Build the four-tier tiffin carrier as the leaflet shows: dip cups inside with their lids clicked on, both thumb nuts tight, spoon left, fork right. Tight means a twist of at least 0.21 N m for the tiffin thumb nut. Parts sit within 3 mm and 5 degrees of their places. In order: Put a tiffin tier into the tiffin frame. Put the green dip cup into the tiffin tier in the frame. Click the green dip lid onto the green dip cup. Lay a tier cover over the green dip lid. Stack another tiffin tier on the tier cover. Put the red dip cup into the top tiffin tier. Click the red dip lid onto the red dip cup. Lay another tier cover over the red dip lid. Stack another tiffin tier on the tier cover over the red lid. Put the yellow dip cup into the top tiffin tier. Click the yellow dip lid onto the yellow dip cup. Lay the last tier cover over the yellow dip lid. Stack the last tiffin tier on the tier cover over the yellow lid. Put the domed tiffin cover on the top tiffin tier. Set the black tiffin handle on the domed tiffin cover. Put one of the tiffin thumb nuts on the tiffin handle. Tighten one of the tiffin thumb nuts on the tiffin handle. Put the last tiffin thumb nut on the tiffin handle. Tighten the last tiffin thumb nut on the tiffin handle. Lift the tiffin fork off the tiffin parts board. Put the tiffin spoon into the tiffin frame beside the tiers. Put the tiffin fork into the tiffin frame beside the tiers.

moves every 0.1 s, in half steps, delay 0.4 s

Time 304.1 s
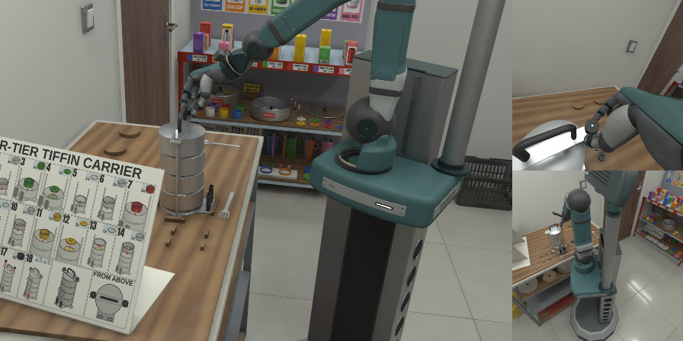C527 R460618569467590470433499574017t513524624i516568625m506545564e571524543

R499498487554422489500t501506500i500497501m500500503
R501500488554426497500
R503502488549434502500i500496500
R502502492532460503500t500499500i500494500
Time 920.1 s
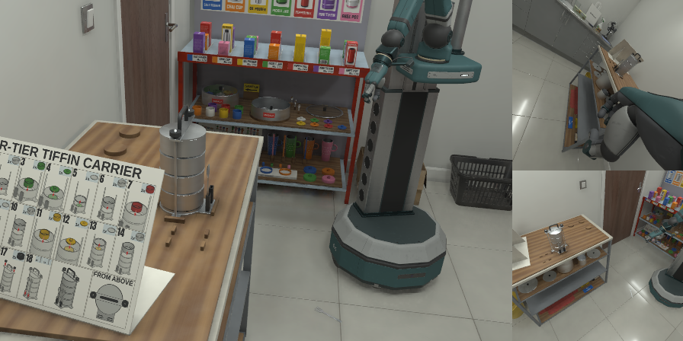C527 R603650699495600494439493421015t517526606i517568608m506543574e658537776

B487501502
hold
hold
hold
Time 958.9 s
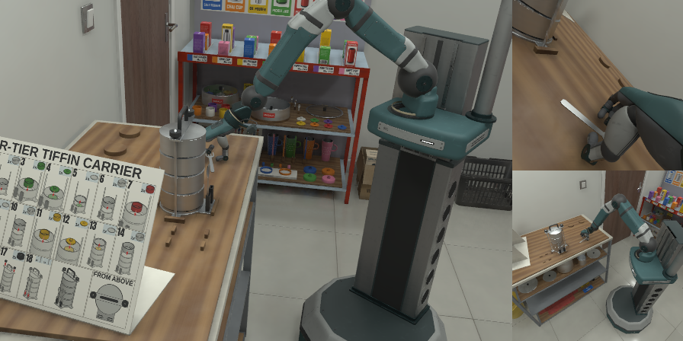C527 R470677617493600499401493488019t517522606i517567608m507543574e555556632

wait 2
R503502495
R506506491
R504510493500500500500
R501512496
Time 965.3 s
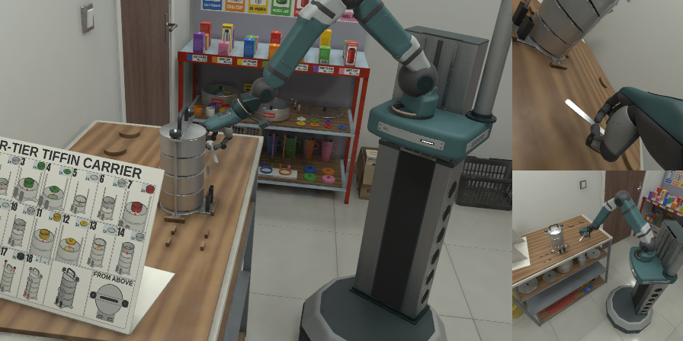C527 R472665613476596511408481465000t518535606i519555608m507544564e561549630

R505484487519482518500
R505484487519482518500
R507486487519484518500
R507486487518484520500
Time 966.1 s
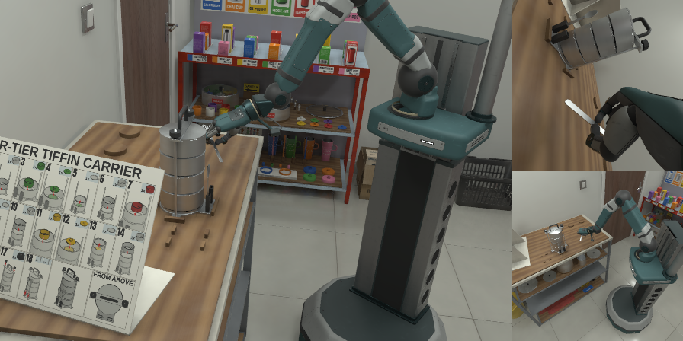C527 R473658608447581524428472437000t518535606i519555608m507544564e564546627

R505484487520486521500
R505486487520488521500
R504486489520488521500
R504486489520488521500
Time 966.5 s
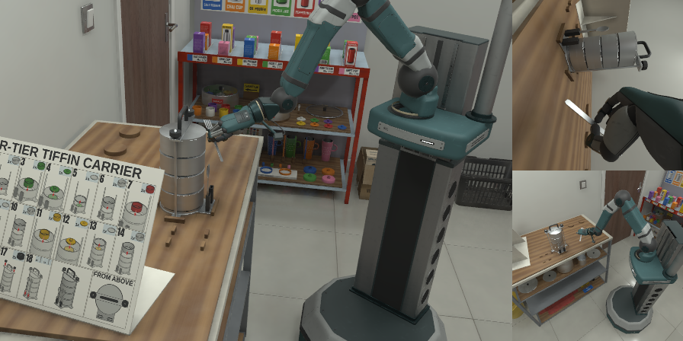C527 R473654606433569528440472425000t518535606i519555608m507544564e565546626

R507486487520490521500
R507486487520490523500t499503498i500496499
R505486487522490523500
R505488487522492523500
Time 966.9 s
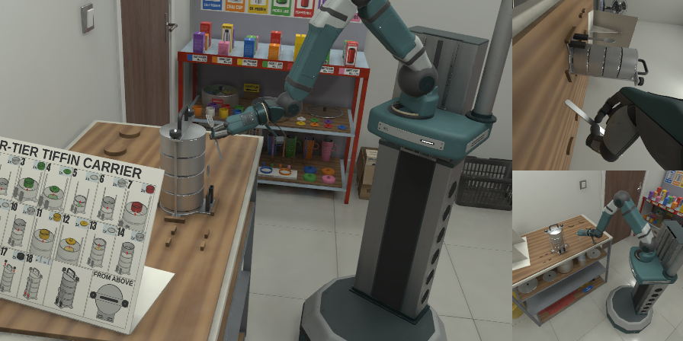C527 R474650603420551531452476415000t518535606i519555608m507544564e565547624

R505492487522492523500
R507496487522494523500
R507500487522494523500
R506502489521494525500
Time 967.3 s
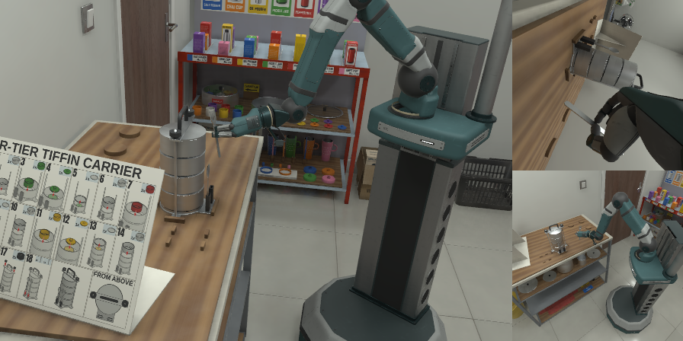C527 R474647601412535531461482410000t518535606i519555609m507544564e564548622

R504500489519496525500
R503502488518496520500
R502502490513498515500
R503500495508498510500
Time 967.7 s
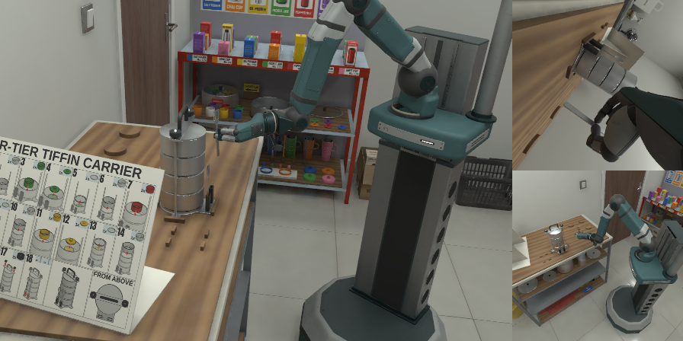C527 R476646598406515531468490406000t517535606i519555609m507544564e561552619

hold
hold
hold
hold
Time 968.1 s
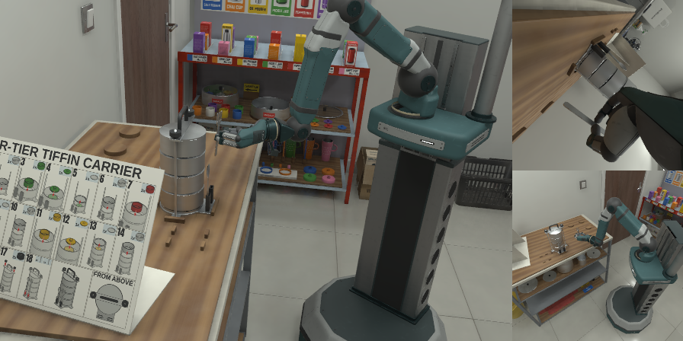C527 R476645596404499530471497404000t517535606i519555609m507544564e557557617

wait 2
R512500482500496500500
R524500462502492502500
R533500452502488502500
R536500448502488502500
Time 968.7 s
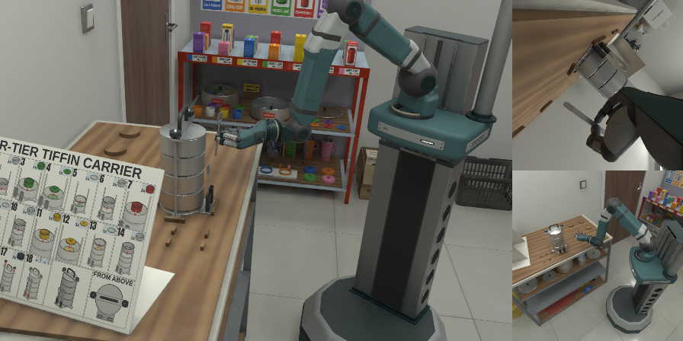C527 R476645596404498529471497404000t517535606i519555609m507544564e557557617

R536500448502488502500i501495497
R536500448502488502500
R534502446502488500500
R534502446502488502500
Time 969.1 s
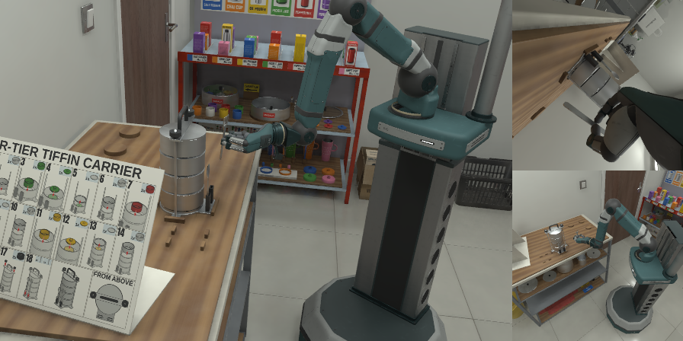C527 R481645588403497524476497403000t517535606i519555609m507544564e558557613

R531502443502488502500
R529502441502488502500
R525502440502488502500
R523502441502488502500
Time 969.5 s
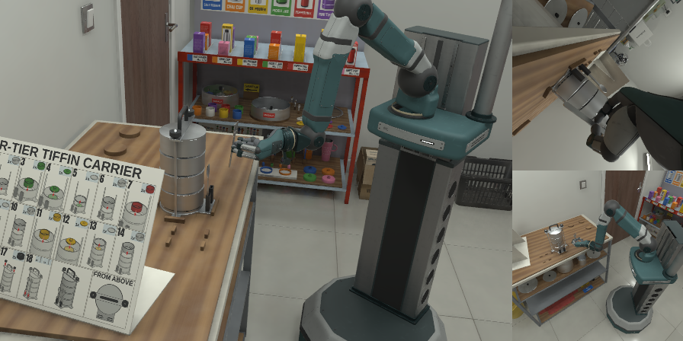C527 R488645578401496515485498401000t517535606i519555609m507544564e561557608

R520502443502488502500
R517502448502490502500
R511500468502494502500
R505500487
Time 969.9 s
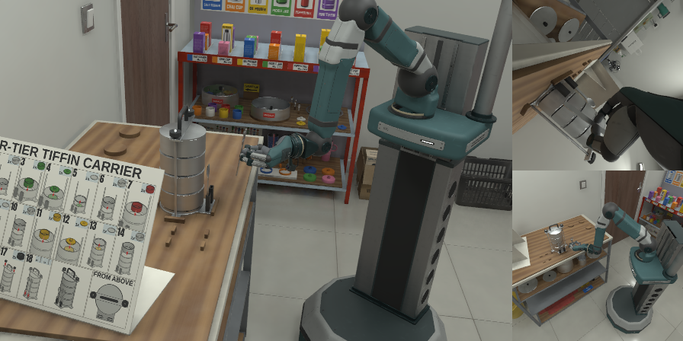C527 R494646564400493505495499400000t517535606i519555609m507544564e564559601

hold
hold
hold
hold
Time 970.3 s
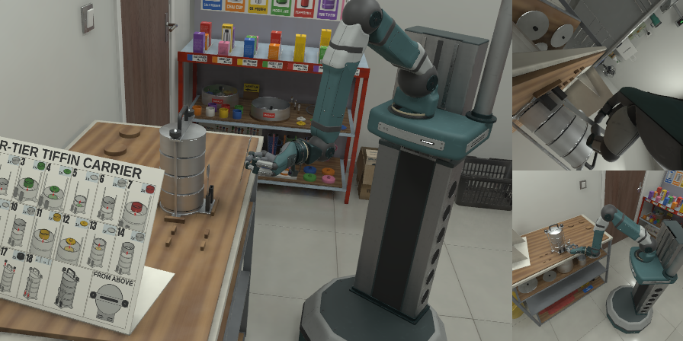C527 R497646557400492501499500400000t517535606i519555609m507544564e565560598

hold
R503500497 B500500499
R506500493500498500500 B500500495
R506500491 B500500490
R506500489500498500500 B500500485
R509500486500496500500 B500500482
R514500481500496500500 B500500481
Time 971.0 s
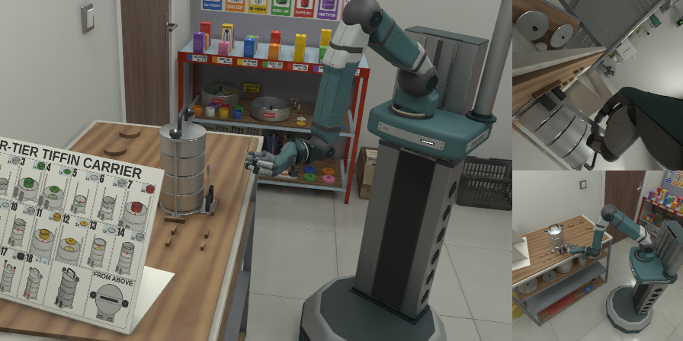C527 R497646557400492500500500400000t517535606i519555609m507544564e565560598

R517498477500494500500 B500500480
R518498473500494500500 B500500481
R518500473500494500500 B500500484
R518500473500494500500 B500500489
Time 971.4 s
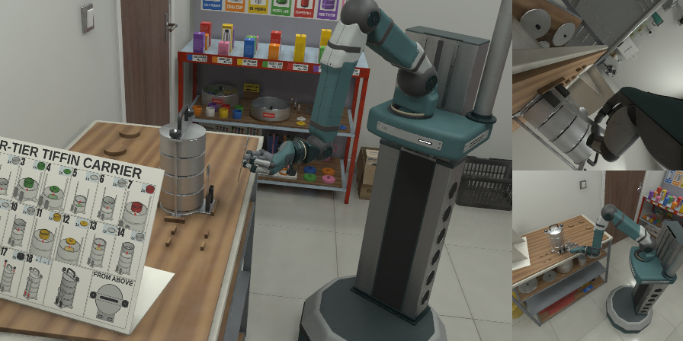C527 R495646560400492502498500400000t517535606i519555609m507544564e564560599

R518500475500494500500 B500500494
R517500477500494500500
R514500481
R509500488500496500500
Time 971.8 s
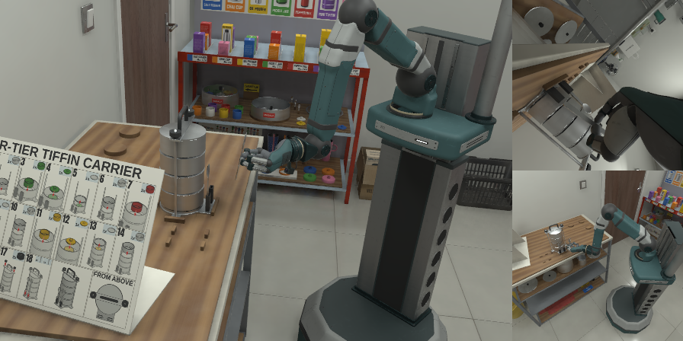C527 R493646562400492503497500400000t517535606i519555609m507544564e563560600

R506500491
hold
hold
hold
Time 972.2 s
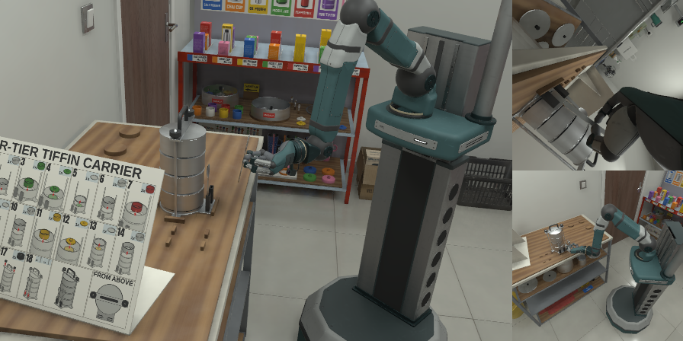C527 R496646558400492500500500400000t517535606i519555609m507544564e564560599

R500490500
R500482500
R500484500
Rt500502499i501495496
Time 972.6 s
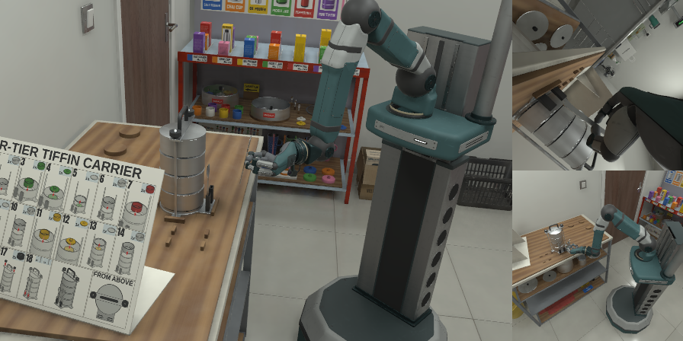C527 R497646557400492500500500400000t517535606i519555609m507544564e565560598

hold
hold
hold
hold
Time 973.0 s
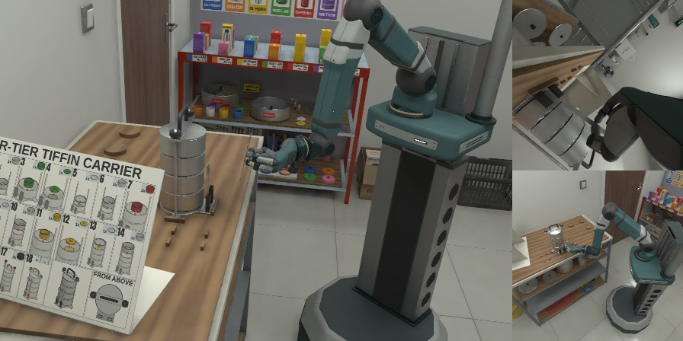C527 R497643557400492500500500400000t517535606i519555609m507544564e566558599

hold
B500500497
B500500488
B500500475
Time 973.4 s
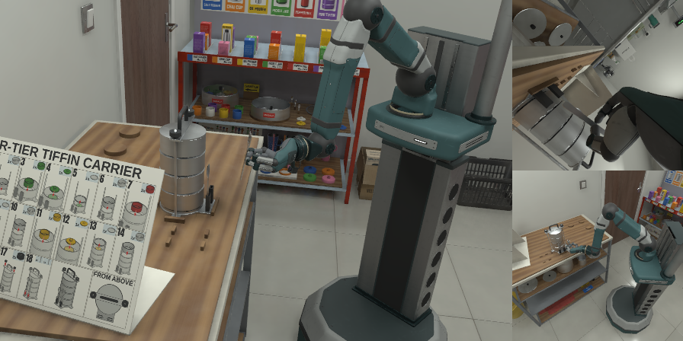C527 R497643557400492500500500400000t517534607i519554607m507544564e566557599

R500500502 B500500461
R499500504 B500500449
Rt500504498i501497499 B500500439
R498500502500500500500 B500500431
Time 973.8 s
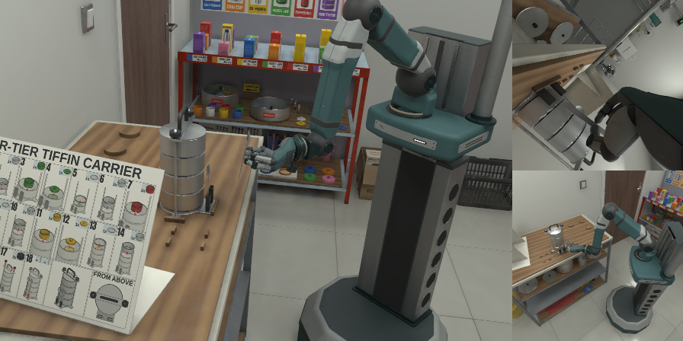C527 R495643560400492502498500400000t517534607i519554607m507544564e565558600

B500500425
R500500502 B500500420
B500500419
B500500421
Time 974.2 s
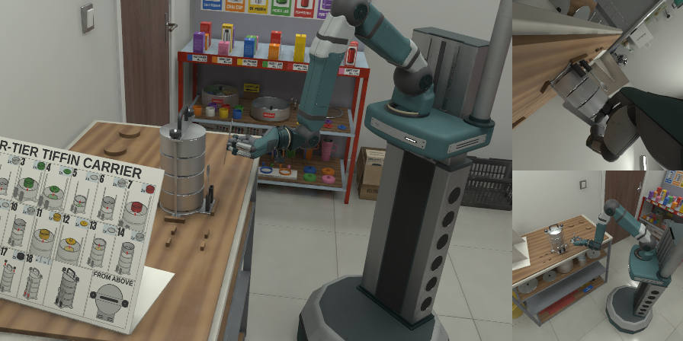C527 R481643586402492520480500402000t517534607i519554607m507544564e557557613

B500500424
B500500430
B500500438
B500500448
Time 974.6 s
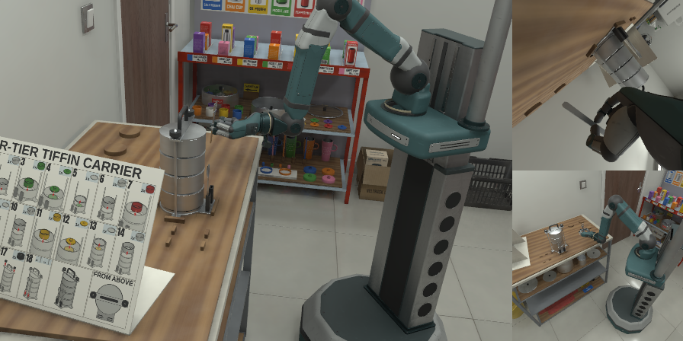C527 R471643617408492539461500408000t517534607i520554608m507544564e552558627

R500500498 B500500460
B500500473
B500500486
R500500498
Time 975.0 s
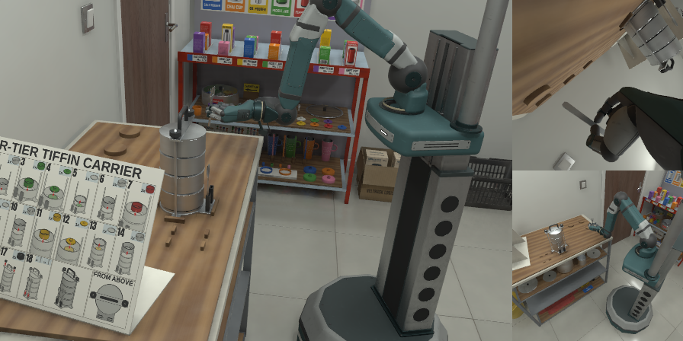C527 R467643649417492556444500417000t517534607i520554608m507544564e548557643

hold
hold
hold
R507500475500496500500
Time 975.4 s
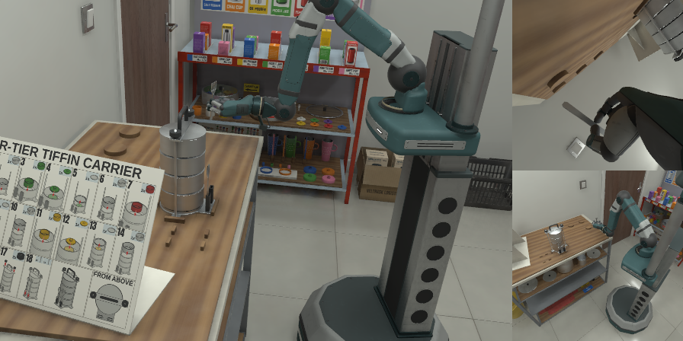C527 R467644660421492561439500421000t517534607i520554608m507544564e548558650

R515500448500490500500
R521500433500486500500
R521500429500486500500t501504497i500497499
R521500429500486500500
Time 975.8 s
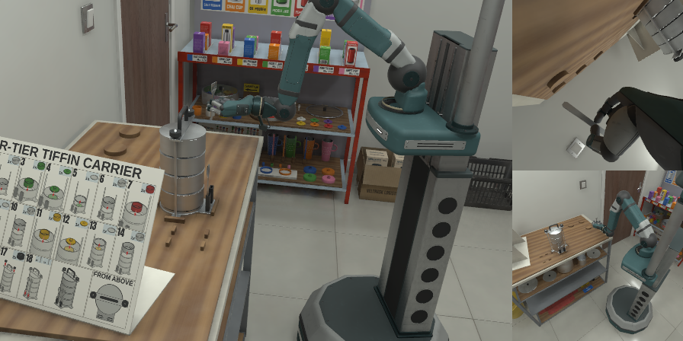C527 R468644658420492560440500420000t517534607i520554608m507544564e548557650

R522500427500484500500
R522500425500484500500
R522500427500484500500
R521500429500484500500
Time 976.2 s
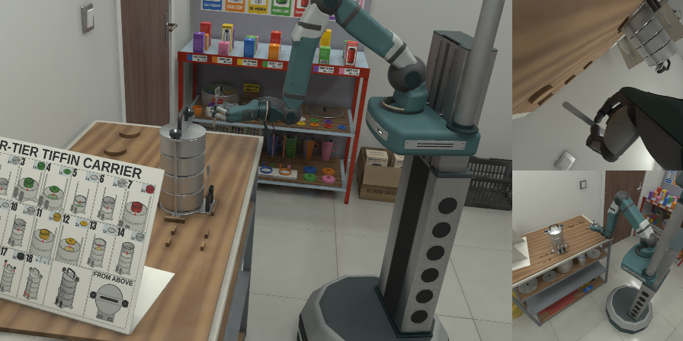C527 R472644644415492552448500415000t518534606i519554608m507544564e549557643

R522500427500484500500
R520500425500484500500
R520500425500484500500
R522500427500484500500
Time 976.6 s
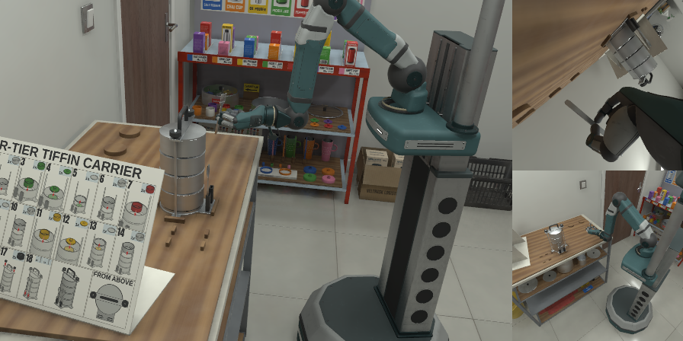C527 R476644631410492544456500410000t518535606i519554609m507544564e550556637

R522500427500484500500
R522500427500484500500
R522502425500484500500
R522502425500484500500
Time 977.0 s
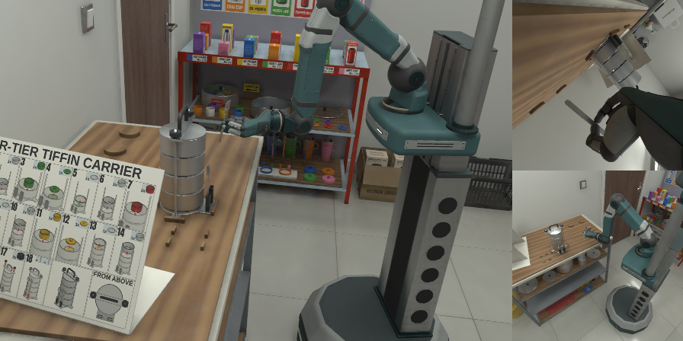C527 R480644615406492533466500406000t518535606i519554609m507544564e552556630

R522500425500484500500
R520500427498484500500
R520500427498484500500
R518502426500484498500
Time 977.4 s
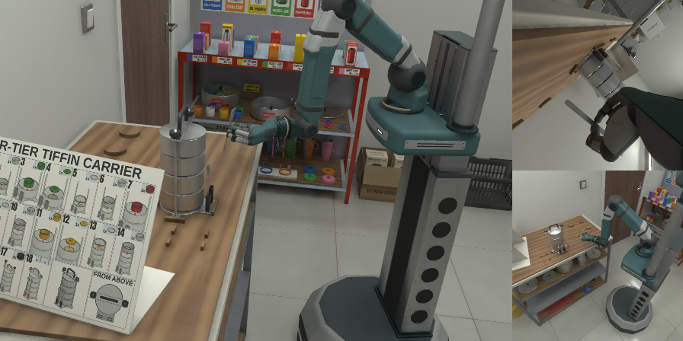C527 R484644600403492523477500403000t518535606i519554609m507544564e554556623

R518502424500486498500
R516502424500486500500
R514502423500486500500
R512500423500486500500
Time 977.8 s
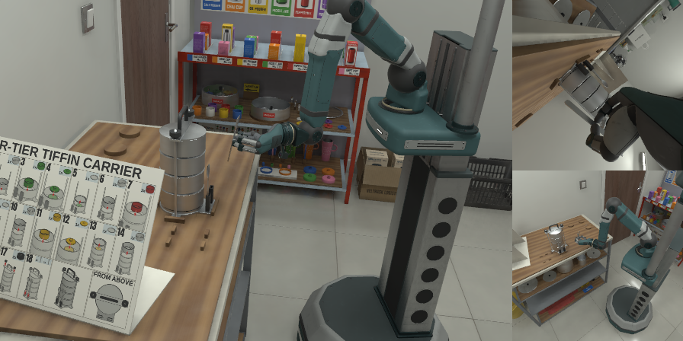C527 R488644585401493512488499401000t518535606i519554609m507544564e557557616

R512500425500486498500
R513502431500488498500
R511502439500490500500
R508502461500494500500
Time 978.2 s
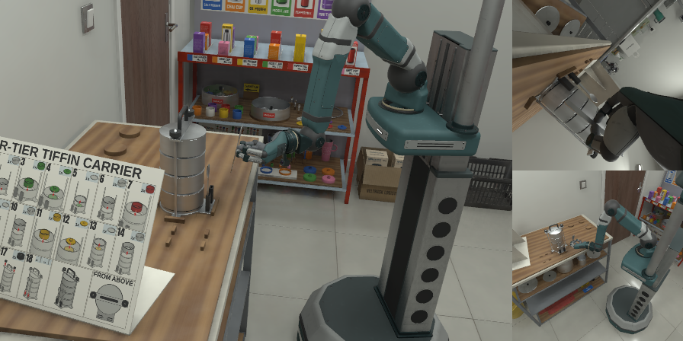C527 R491645567400493501499500400000t518535606i519555609m507544564e561558609

hold
hold
hold
hold
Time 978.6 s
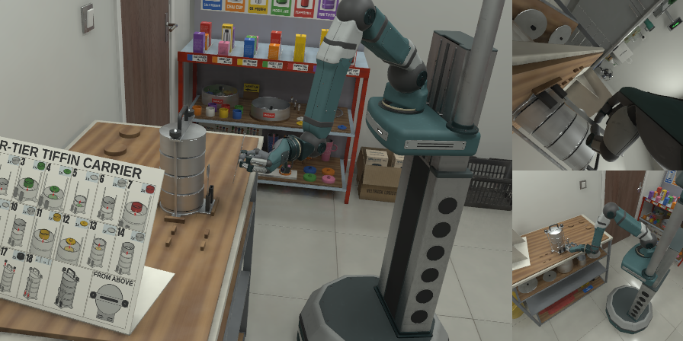C527 R493645556400493494506500400000t518535606i519555609m507544564e563560604

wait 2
R496500499500500498500
R492500498
R488498499501502496500
R488498499t499503498
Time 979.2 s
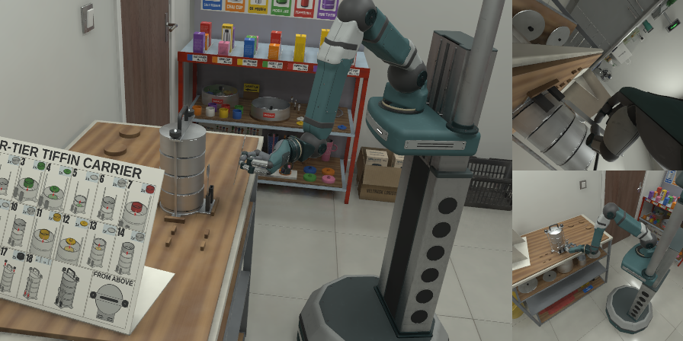C527 R493645555400493494506500400000t518535606i519555609m507544564e563560604

R490498500499500496500
R490500500501500496500
R490500500501502496500
R490500500
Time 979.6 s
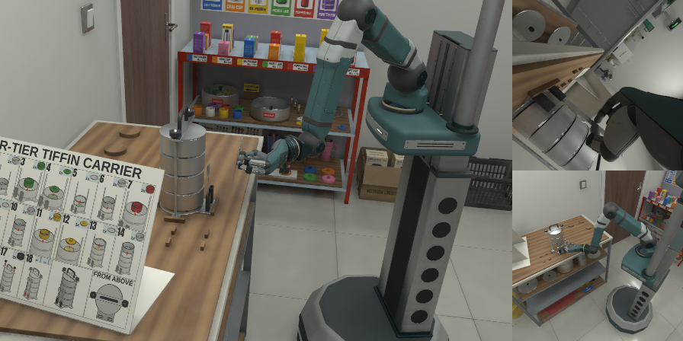C527 R491645555400495494506500400000t518535606i519555609m507544564e563559605

R490498500500500498500
R490498498501500496500
R490500498501502496500
R490500500501502496500
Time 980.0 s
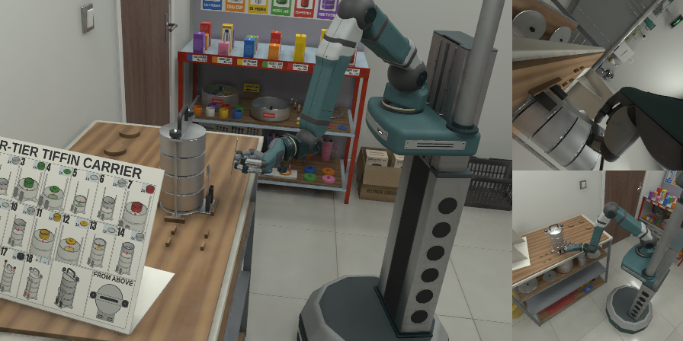C527 R489645555400498495505500400000t517535606i519555609m507544564e563559605

R488500499
R490498500501502496500
R490498498
R490498498499500496500
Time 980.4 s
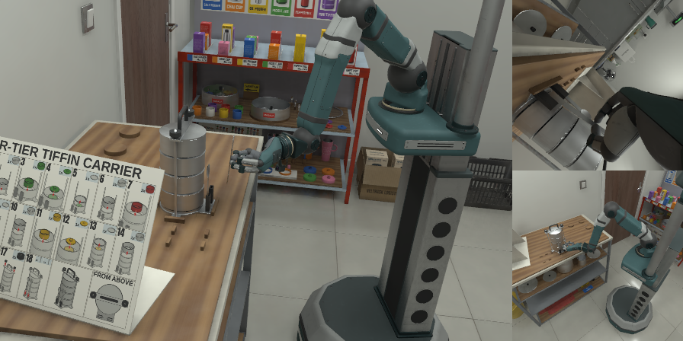C527 R487645554400500496504501400000t517535606i519555609m507544564e563558606

R490500498
R490500500501502496500
R490500500
R490498500500502498500
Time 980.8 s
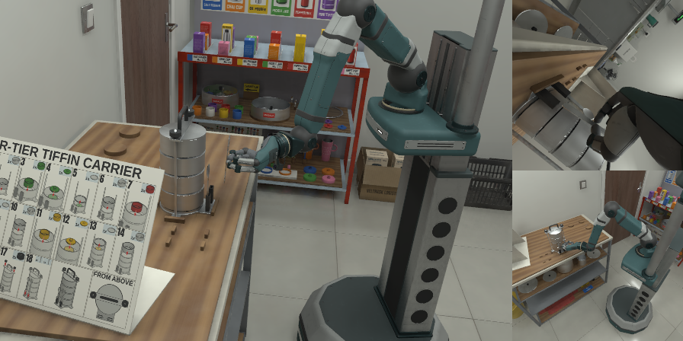C527 R484645554400503497503501400000t517535606i519555609m507544564e563558607

R490498500501502496500
R490498500
R490498500501502496500
R490500500
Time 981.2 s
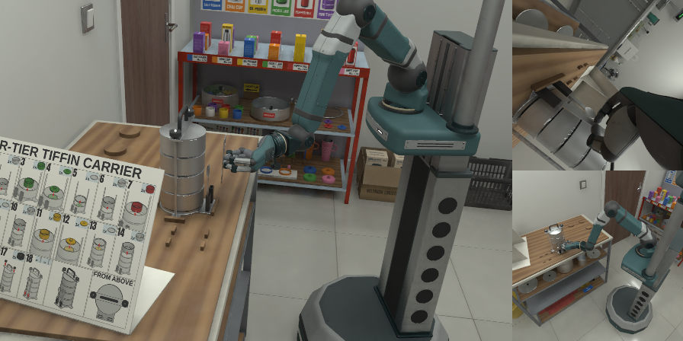C527 R482645554400505498502501400000t517535606i519555609m507544564e562558607

R488498497
R490500498499502496500
R490500500
R488498499501502496500
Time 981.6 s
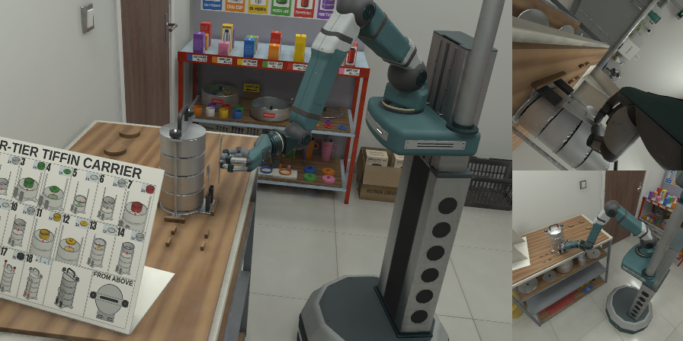C527 R480645554400507498502502400000t517535606i519555609m507544564e562557608

R488502499
R488504499
R492504500
hold
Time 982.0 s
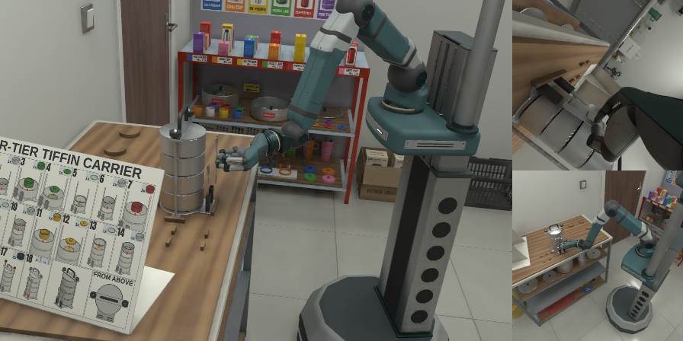C527 R478645554400509499501501400000t517535606i519555609m507544564e562557608

Rt501502499i501495497
hold
hold
hold
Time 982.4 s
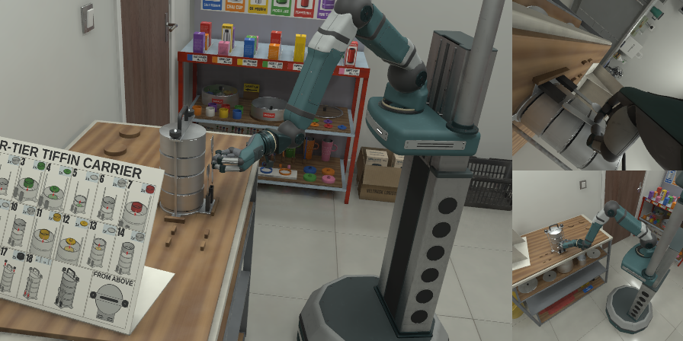C527 R476646553400510500500502400000t517535606i519555609m507544564e561558608

hold
R500500498
R501502496
R501504496
